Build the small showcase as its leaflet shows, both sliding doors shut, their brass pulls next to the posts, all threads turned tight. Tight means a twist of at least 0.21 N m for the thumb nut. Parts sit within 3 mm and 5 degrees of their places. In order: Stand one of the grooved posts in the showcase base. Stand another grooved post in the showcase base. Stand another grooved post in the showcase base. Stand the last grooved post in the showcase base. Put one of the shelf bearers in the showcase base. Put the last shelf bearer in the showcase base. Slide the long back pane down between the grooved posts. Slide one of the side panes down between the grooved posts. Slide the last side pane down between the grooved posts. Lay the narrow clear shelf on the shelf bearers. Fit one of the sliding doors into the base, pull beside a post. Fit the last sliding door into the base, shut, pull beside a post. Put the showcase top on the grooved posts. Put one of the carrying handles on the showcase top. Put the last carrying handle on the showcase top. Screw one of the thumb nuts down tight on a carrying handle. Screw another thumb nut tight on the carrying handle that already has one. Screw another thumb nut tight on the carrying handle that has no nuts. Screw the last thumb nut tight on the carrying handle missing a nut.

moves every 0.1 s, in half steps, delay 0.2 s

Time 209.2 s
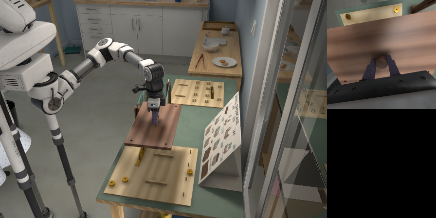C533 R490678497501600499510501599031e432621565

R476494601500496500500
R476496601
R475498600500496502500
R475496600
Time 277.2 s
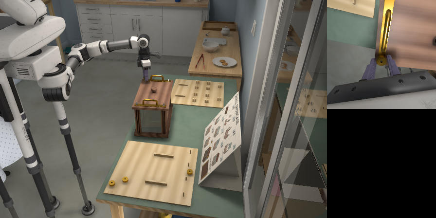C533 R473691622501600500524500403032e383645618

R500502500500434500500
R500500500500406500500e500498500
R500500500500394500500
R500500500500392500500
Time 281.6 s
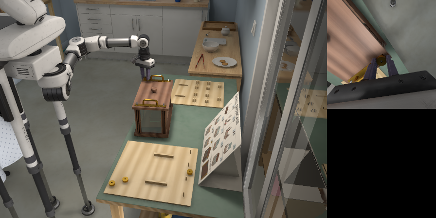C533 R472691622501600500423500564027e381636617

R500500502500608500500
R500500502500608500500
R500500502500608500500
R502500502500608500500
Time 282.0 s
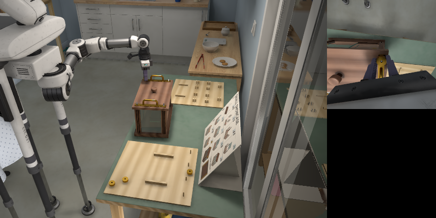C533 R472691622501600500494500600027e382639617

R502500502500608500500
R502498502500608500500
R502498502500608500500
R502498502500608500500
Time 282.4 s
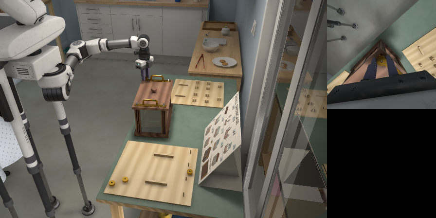C533 R472691622501600500569500572027e382641618

R502498500500608500500
R502498500500608500500
R502498500500610500500
R502498500500610500500
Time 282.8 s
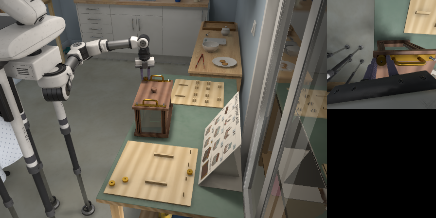C533 R472691622501600500600499499027e382643618

R502498500500608500500
R502498500500604500510
R502498500500586500505
R502498500500562500500
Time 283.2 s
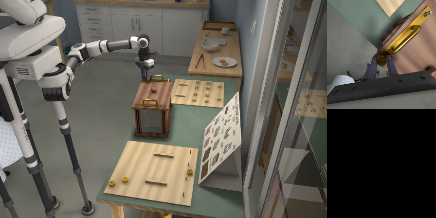C533 R472691622500600500567500426027e382645618

R502498500500534500500
hold
hold
hold
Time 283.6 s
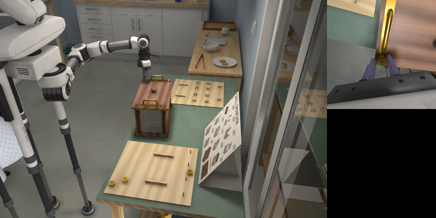C533 R473691622500600500525500403032e383646618

hold
hold
R500502500500486500500
R500502500500464500500
R500500500500434500500
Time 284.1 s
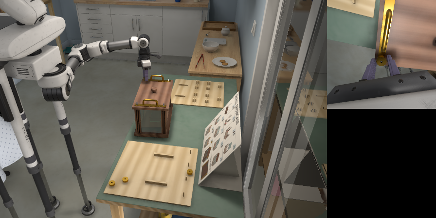C533 R473691622500600500526500403032e383646618

R500500500500406500500
R500500500500394500500e500500500
R500500500500392500500
R500500500500392500500
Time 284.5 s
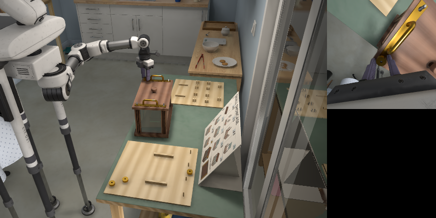C533 R473691622500600500574500432032e383645618

R500500502500392500500
R500500500500392500500
R500500500500392500500
R500500500500392500500
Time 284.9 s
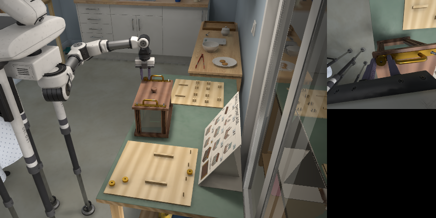C533 R473691623500600500600500507032e383644618

R498500502500392500500
R498500500500392500500e498498500
R500500500500392500500
R500500500500392500500
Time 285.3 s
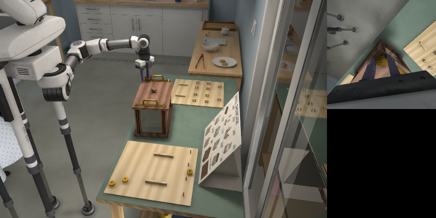C533 R472691623500600500570500571032e382641617

R500500500500392500500
R500500500500392500500
R500500500500390500500
R500500500500390500500
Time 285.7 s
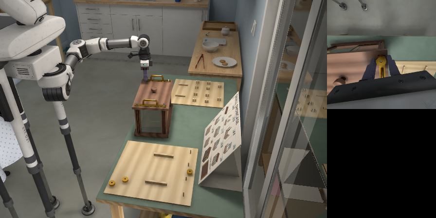C533 R472691623500600500486500599032e382640617

R498500498500392500500
R498500498500392500500
R500500500500392500500
R500498500500392502500e504490498
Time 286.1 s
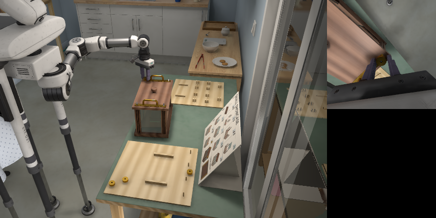C533 R472691623501600500417501556032e381636617

R500500500500392500500
R502500500500392500500
R500500500500392500500
R500500498500392500500
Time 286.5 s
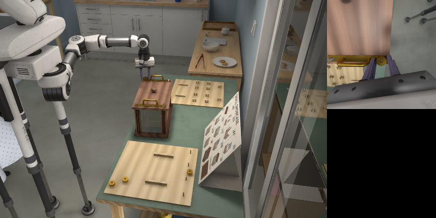C533 R472691623501600500402501478032e381634616

R500500498500396502482
R500498500500414502500
R500500500500438500500
R500500500500466500500
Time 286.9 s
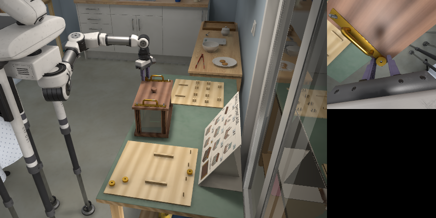C533 R472691622500600500447500415032e382629615

hold
R500500500500500500500
hold
hold
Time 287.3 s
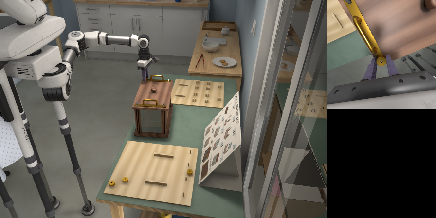C533 R472691623500600500466500406027e382627614

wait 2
R500500500500516500500
R500500500500536500500
R500500500500564500500
R500500500500588500500
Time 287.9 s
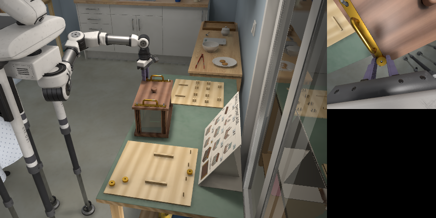C533 R472691623500600500458500409027e382627614

R500500500500598500500e495524506
R498500500500602500500
R498500500500602500500
R498500500500602500500
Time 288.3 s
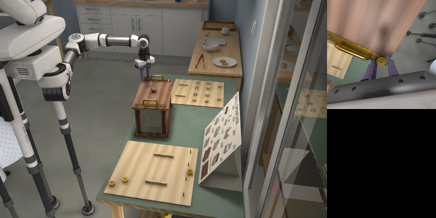C533 R472691622500600500411500454027e382631615

R500500500500602500500
R500500500500602500500
R500500502500602500500
R500500502500602500500
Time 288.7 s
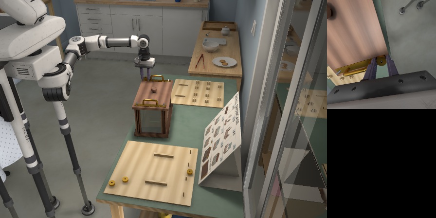C533 R472691622501600500402500520027e381634616

R500500502500602500500
R500500502500602500500
R500500502500602500500
R500500502500598500500
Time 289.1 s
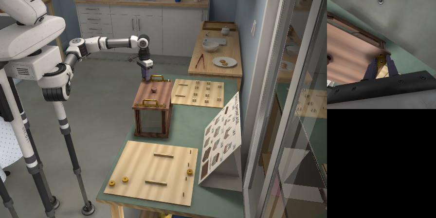C533 R472691622501600500452500588027e381637617

R500500502500582500500
R500500502500564502500
R502500502500552502500
R502500502500544500500
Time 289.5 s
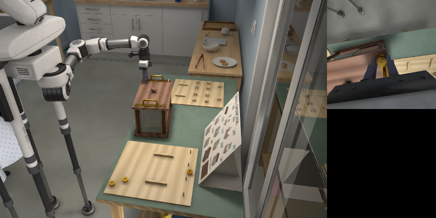C533 R472691622501600500517500599027e382640617

R502500502500542500500
R502500502500544500500
R502500502500544500500
R502500502500542500500
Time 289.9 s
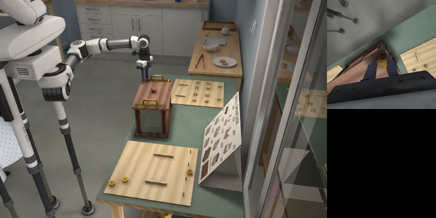C533 R472691622500600500550500587027e382641617

R502500502500542500500
R502500502500542500500
R502500502500544500500
R502500502498544500500
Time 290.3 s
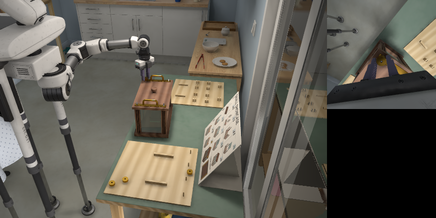C533 R472691622500600500575500566027e382641618

R502500502498542500500
R502498502500542500500
R502498500500542500500
R502498500500544500500
